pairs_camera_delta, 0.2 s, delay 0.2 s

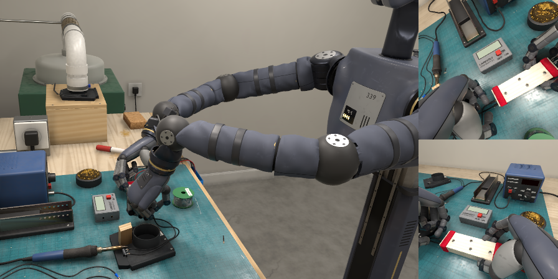R -186 122 975, 14 97 -18, -93 6 -37, 30, tips 15 24 124, 23 68 125, 6 69 125, -10 43 56, -22 42 51. L -128 169 885, 21 74 63, 88 -43 20, 6, tips 16 -32 106, 18 -62 109, 7 -44 68, -10 -42 59, -22 -40 54. Camera 533, 9 -92 -39

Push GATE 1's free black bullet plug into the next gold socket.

R: position x=+1 y=+5 z=+2 rotation rx=+0.3 ry=+0.2 rz=-0.2 grip=-15 thumb thumb_x=+4 thumb_y=+34 thumb_z=-12 index index_x=-2 index_y=-17 index_z=-5 middle middle_x=+0 middle_y=-16 middle_z=-7 ring ring_x=+0 ring_y=+0 ring_z=+0 little little_x=+0 little_y=+0 little_z=+0 | L: position x=+9 y=+0 z=+0 rotation rx=+3.5 ry=-0.4 rz=-1.1 grip=+1 thumb thumb_x=+1 thumb_y=+0 thumb_z=+0 index index_x=+0 index_y=-1 index_z=+0 middle middle_x=+0 middle_y=+0 middle_z=+5 ring ring_x=+0 ring_y=+1 ring_z=+5 little little_x=+0 little_y=+0 little_z=+3
